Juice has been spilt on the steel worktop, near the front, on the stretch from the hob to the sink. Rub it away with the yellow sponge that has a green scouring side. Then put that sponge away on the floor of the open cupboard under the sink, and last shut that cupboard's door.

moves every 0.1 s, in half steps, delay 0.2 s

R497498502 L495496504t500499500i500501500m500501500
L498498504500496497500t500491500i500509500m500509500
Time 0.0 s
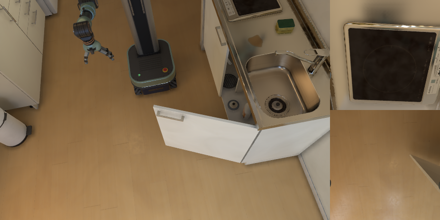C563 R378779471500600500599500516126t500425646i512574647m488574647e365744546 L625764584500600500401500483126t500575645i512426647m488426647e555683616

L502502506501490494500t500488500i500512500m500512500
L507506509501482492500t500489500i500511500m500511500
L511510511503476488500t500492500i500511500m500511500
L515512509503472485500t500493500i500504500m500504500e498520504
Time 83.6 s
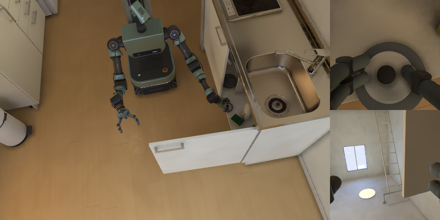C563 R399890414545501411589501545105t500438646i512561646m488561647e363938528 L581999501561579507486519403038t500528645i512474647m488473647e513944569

Lt500504502
L496490501
L492474499
L487466500504504495500t500499500
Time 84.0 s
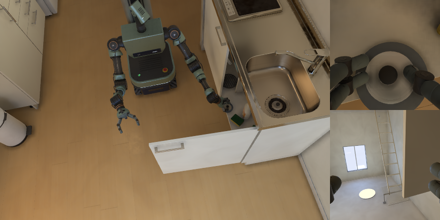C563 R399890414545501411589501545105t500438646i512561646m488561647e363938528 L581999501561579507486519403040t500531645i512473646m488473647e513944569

L478474502510510490500t500496499
L474490505515514486500t500495499
L474498505518516484500
L472500506519518482500
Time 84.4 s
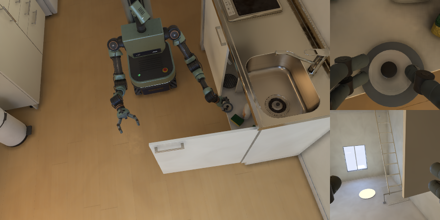C563 R399890414545501411589501545105t500438646i512561646m488561647e363938528 L578997501564577507484523404042t500532646i512473646m488473647e512946571

L471502508521520481500
L471502508522520480500
L468504507524520479500
L467504510523520477500
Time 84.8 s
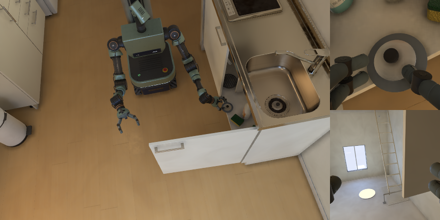C563 R399890414545501411589501545105t500438646i512561646m488561647e363938528 L572997503574567508475539411039t500529645i512473646m488473647e505951573

L470502510523520477500
L477500510523518477500
L481500512524518476500
L487502513524518476500
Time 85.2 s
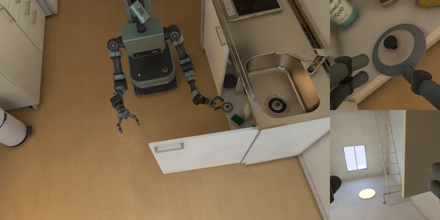C563 R399890414545501411589501545105t500438646i512561646m488561647e363938528 L566998505585553507470558424038t500529645i512473646m488473647e496956577

L490504513524520476500
L491504512524520476500
L494506512524518476500
L497508510523518477500
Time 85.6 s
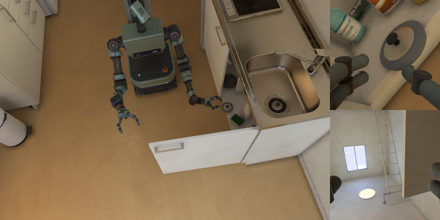C563 R399890414545501411589501545105t500438646i512561646m488561647e363938528 L563998507593536502473576441038t500529645i512473646m488473647e491959581

L499510508523520477500
L499514508524520479500
L499516508525520480500
L498516507524520482500
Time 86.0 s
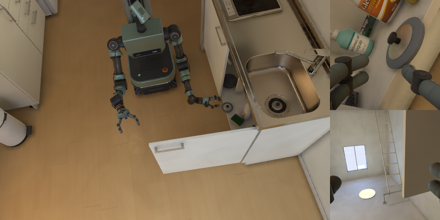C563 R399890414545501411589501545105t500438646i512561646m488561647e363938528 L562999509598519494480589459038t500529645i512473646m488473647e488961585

L496518505522520483500
L497518502520518487500
L495518504520518487500
L494516502519518488500
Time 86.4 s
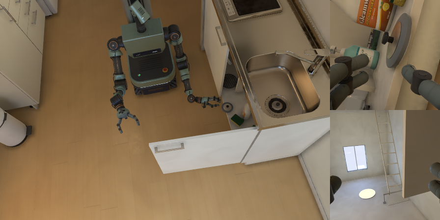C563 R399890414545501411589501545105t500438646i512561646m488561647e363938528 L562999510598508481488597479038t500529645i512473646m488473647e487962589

L497516502517516489500
L501512502514512489500
L504508499511508491500
L505504496506506495500
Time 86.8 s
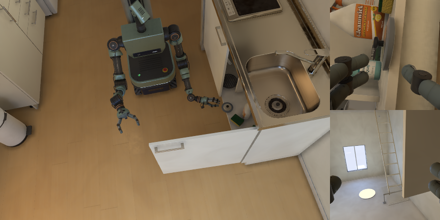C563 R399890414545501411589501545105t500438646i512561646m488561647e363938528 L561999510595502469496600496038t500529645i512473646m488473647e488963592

hold
hold
L501498502500500500500
hold
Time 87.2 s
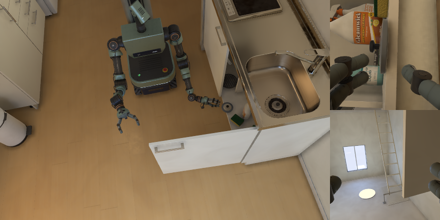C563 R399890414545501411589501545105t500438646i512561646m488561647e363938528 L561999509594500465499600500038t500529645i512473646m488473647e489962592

hold
L506496495t500496500i500504500m500505500
L514494489i500505500
L521494484t500495500m500505500
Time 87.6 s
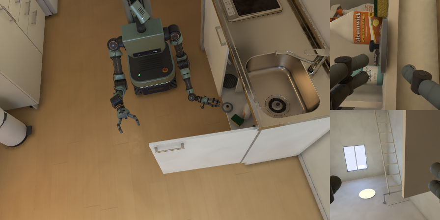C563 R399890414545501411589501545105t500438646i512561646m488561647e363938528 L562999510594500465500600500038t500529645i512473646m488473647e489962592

L524494482t500499500i500501500m500502500
L523494487t500496499i500503499m500504499
L523496490t500499500i500501500m500502500
L519498492t500496499i500503499m500504499
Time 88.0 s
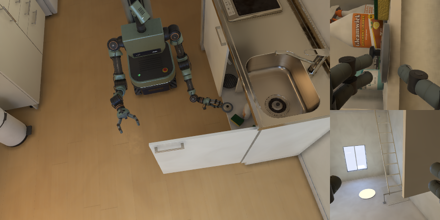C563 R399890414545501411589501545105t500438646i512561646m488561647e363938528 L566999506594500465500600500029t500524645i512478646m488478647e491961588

L515496493t500500501i500500501m500499500
L510498497t500498500i500501500m500501500
Lt500501501i500500501m500498501
Lm500499500
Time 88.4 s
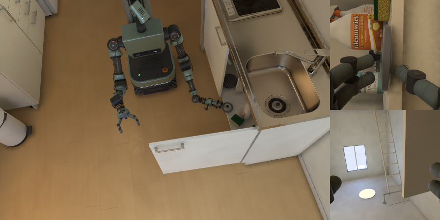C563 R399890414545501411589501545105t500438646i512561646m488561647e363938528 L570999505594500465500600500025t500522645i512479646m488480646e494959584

Lm500499500
Lt500496500i500504500m500505500
Lt500495500i500506500
L498500501t500494500m500505500
Lt500495500i500506500m500505500
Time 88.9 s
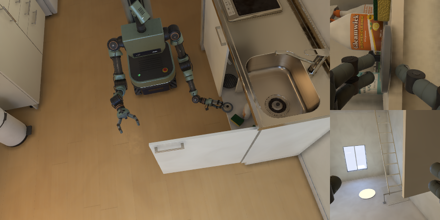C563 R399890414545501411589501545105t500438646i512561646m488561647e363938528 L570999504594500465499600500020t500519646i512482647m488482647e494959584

L500498500t500495500i500506500m500505500
Lt500495500i500506500m500505500
Lt500495500i500503500m500506500
Lt500496498i500504498m500504498
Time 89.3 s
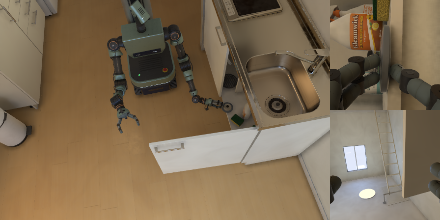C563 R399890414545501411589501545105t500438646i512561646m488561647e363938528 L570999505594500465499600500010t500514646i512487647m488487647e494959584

Lt500486493i500512495m500511495
Lt500477487i500519491m500517491
Lt500475486i500521490m500519491
Lm500519491
hold
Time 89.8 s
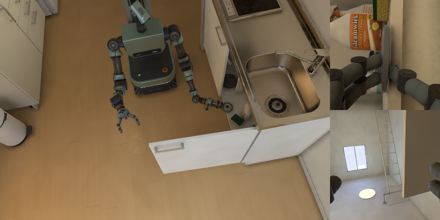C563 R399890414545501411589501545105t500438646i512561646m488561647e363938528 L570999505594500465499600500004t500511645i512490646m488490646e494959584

hold
L500490500
L500482500
L500476500
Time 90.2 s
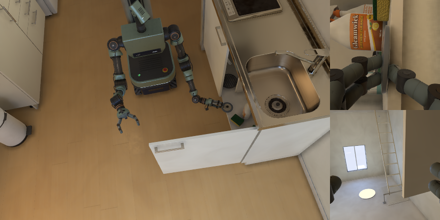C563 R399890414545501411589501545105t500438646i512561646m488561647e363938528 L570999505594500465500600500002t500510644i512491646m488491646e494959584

L498474501
L498476501
L500480500
L500488500500500497500
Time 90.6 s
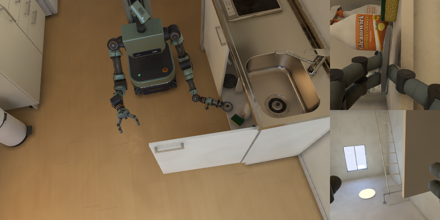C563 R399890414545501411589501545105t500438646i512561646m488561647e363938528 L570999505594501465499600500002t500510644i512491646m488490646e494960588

L500494500
hold
hold
L491488505498502501500
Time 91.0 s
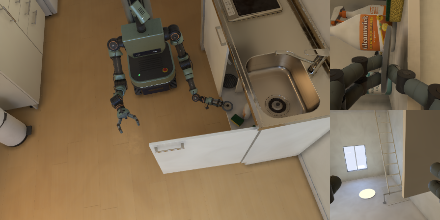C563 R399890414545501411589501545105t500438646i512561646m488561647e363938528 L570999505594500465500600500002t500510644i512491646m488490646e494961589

L481478508500504503500
L475470510502506503500
L472468504502508503500
L475470487505506506500
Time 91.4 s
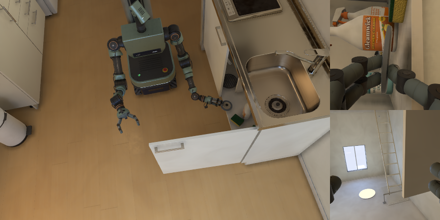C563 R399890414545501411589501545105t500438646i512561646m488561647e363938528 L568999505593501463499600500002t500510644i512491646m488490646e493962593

L477470464507504509500
L482472448507504512500
L485478441508506514500
L483478439508506514500
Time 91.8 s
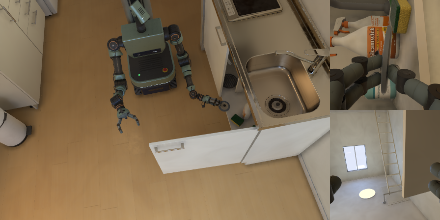C563 R399890414545501411589501545105t500438646i512561646m488561647e363938528 L562993500591509460493600505002t500510644i512491646m488490646e491963598

L484476437508508514500
L483476435507510512500
L483474435506510511500
L481474436506510511500
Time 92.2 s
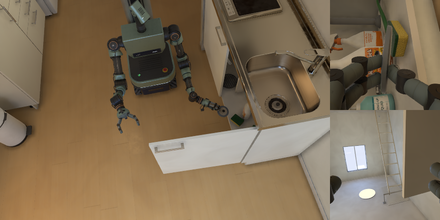C563 R399890414545501411589501545105t500438646i512561646m488561647e363938528 L559989487587521456483598512002t500510644i512491646m488490646e490962590

L481470436506512511500
L478468436505514509500
L477466437502514509500
L477464437502514509500
